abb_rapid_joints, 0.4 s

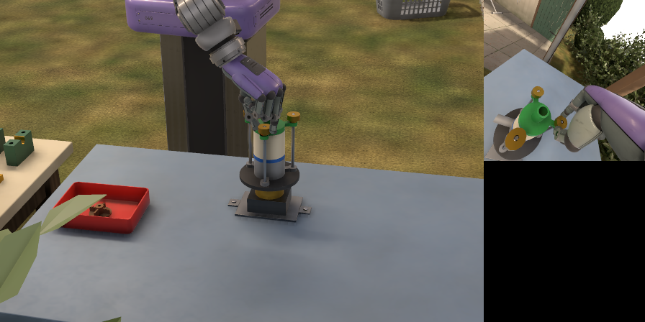R joints -28 90 151 31 -70 -59, 605 409 1001, -1 0 -100, 14 99 -1, 2, tips 16 32 122, 16 65 123, 7 32 75, -8 28 68, -17 31 58. Torso joints 702. Base. Camera 1735 777 1561, -83 -30 -47, -33 94 -2
MoveAbsJ [-28.0,90.0,150.6,31.4,-69.9,-59.5], vmax, fine, tool0;
g_MoveTo 1.8;
Set_thumb [16.1,31.6,121.6];
Set_index [15.6,64.6,122.6];
Set_middle [7.1,32.2,74.9];
Set_ring [-8.4,28.5,67.6];
Set_little [-16.7,31.2,57.7];
Set_torso [702.0];
Set_base [0.0,0.0,0.0];

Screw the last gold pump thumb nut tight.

MoveAbsJ [-35.0,90.0,96.4,0.3,-52.7,-0.9], vmax, fine, tool0;
g_MoveTo 0.0;
Set_thumb [17.1,41.7,118.6];
Set_index [17.1,54.5,120.6];
Set_middle [7.1,32.2,70.9];
Set_ring [-8.3,28.5,64.9];
Set_little [-16.7,31.2,57.4];
Set_base [0.1,-0.1,0.0];
